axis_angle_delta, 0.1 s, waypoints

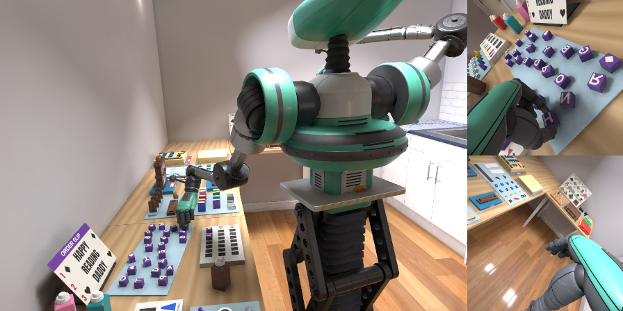R 414 -241 526, 0 0 -100, 100 0 0, 96, tips 15 -12 123, 21 106 124, 4 106 125, -13 107 122, -28 104 102. L 431 395 31, 1 0 -100, 82 -57 0, 10, tips 15 -29 124, 16 -63 125, 7 -44 72, -10 -41 64, -21 -40 58. Base. Camera -696 509 606, 93 -28 -25, -30 -95 -5

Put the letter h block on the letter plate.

right position: 0.0 0.0 0.0; rotation: 0.06 -0.99 -0.15 0.1
left position: -0.1 0.0 2.0; rotation: -0.32 0.62 -0.72 0.5; gripper: 0.0; thumb: 0.1 -1.1 -0.3; index: 0.1 1.2 -0.3; middle: 0.0 0.0 -0.3; ring: 0.0 0.0 -0.3; little: 0.1 0.0 -0.2
base: 0.0 0.0 0.0
